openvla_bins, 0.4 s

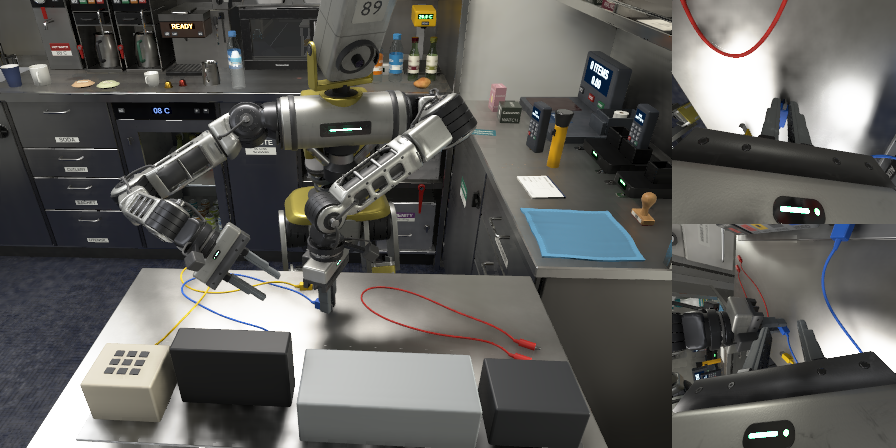R -128 110 935, 81 56 20, -56 83 -1, 37. L -16 158 1011, 1 86 52, -40 48 -78, 12. Base. Camera 676, -1 -86 -52

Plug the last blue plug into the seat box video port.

163 124 142 149 113 90 85 128 103 105 94 136 154 0 128 128 128
